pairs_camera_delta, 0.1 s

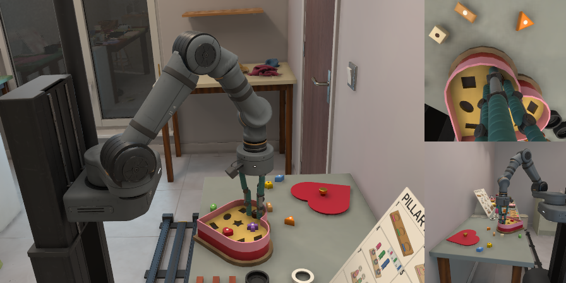R 126 200 1163, 6 92 38, 99 0 -14, 24. Base. Camera 696, -6 -92 -38

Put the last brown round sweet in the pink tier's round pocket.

position x=+0 y=+3 z=+1 rotation rx=+0.1 ry=+0.1 rz=+0.0 grip=-4 | base forward=+0 left=+0 turn_left=+0.0
